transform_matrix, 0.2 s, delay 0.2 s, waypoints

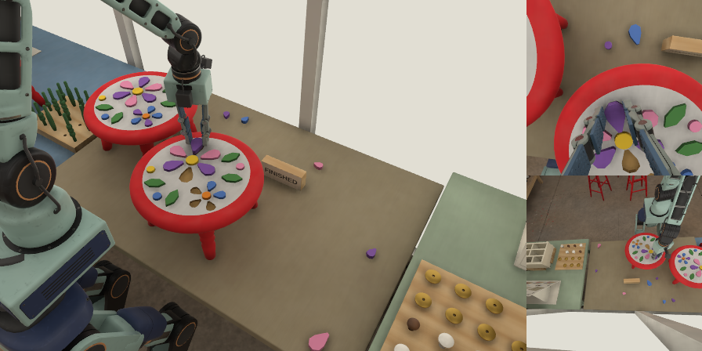R 431 -61 190, 0 0 -100, 41 -91 0, 31. Base. Camera -166 -657 917, 57 38 -73, 54 -84 -1
matrix: 0.910 0.414 -0.001 0.431 0.414 -0.910 0.002 -0.061 0.000 -0.002 -1.000 0.190; gripper: 0.031
base: 0.000 0.000 0.000

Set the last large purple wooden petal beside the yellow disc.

matrix: 0.910 0.414 0.000 0.430 0.414 -0.910 0.001 -0.061 0.001 -0.001 -1.000 0.181; gripper: 0.000
